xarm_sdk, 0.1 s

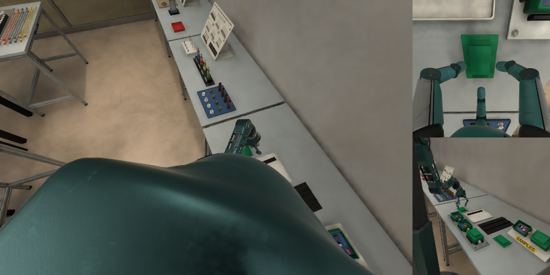R 492 -52 52, 2 4 -100, -26 97 3, 65, tips 0 -41 153, 35 20 153, -36 21 153. Base. Camera 87 27 859, 39 19 -90, 43 -90 0
arm.set_servo_cartesian([491.6, -51.8, 51.5, 178.4, 1.8, -165.2])
arm.set_gripper_position(375)
arm.move_thumb(0.0, -41.1, 152.6)
arm.move_index(35.2, 20.3, 152.9)
arm.move_middle(-35.5, 20.5, 152.7)
base.move(0.0, 0.0, 0.0)

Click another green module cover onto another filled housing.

arm.set_servo_cartesian([496.2, -50.8, 50.1, 178.5, 2.2, -165.2])
arm.set_gripper_position(373)
arm.move_thumb(0.0, -41.3, 152.5)
arm.move_index(35.1, 20.8, 152.8)
arm.move_middle(-35.7, 20.5, 152.6)
